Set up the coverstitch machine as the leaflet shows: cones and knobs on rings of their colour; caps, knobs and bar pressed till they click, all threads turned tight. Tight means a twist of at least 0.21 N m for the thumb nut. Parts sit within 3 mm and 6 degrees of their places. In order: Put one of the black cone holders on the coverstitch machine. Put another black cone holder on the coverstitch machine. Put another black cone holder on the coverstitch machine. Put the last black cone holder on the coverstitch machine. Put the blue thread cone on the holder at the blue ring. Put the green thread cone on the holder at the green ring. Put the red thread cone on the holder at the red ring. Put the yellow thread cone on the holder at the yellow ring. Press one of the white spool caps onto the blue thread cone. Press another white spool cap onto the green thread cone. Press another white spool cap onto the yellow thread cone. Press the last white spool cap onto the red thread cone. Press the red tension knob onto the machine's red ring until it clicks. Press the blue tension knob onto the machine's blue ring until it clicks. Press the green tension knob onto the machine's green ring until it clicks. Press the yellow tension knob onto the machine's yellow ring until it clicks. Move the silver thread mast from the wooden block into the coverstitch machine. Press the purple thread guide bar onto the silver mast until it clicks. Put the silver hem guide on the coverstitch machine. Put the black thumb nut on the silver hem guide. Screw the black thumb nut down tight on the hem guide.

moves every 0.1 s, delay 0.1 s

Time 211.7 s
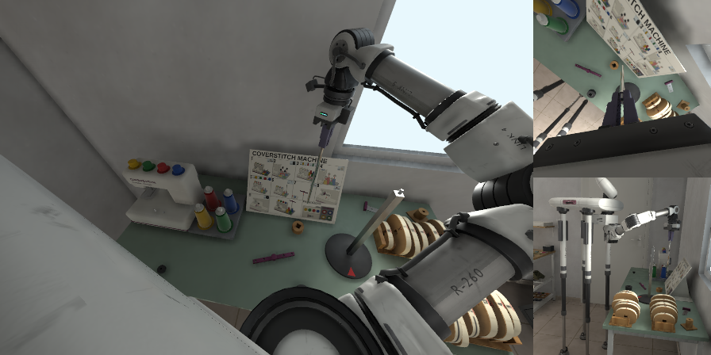C546 R543576359500600500565500576007e584542282 E529546

hold
hold
hold
hold
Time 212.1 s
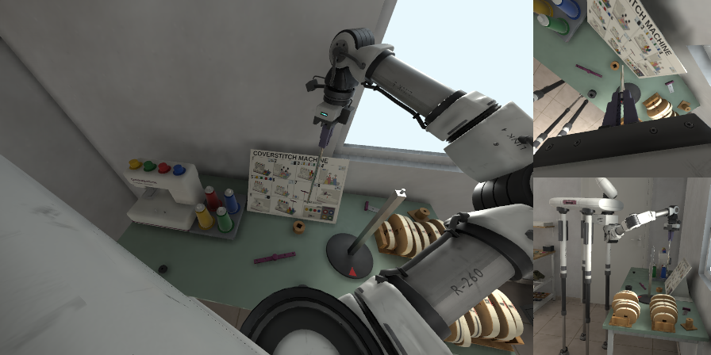C546 R543576359500600500565500576007e583542282 E529546

hold
hold
R488501504
R474503508500501500500
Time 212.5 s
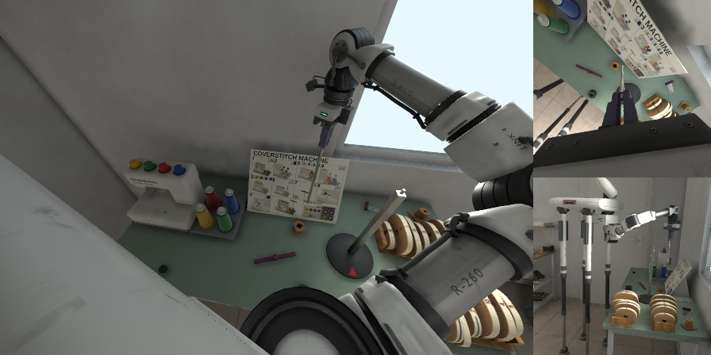C546 R541576360500600500565500576007e583542283 E529546

R463505512
R456506514
R453506515500499500500
R452506515
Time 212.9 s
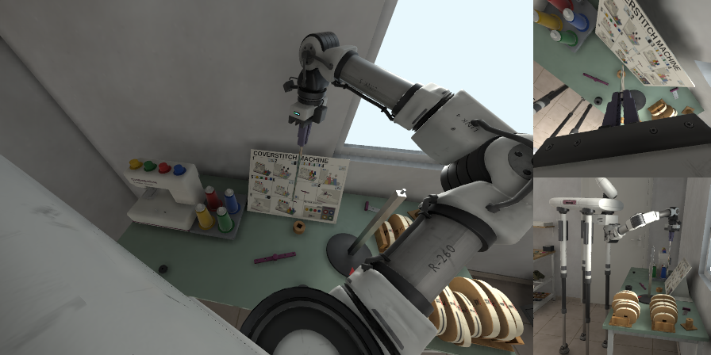C546 R523579366500600500565500576007e575541295 E529546

R452506515
R452506516
R452507516
R452507516
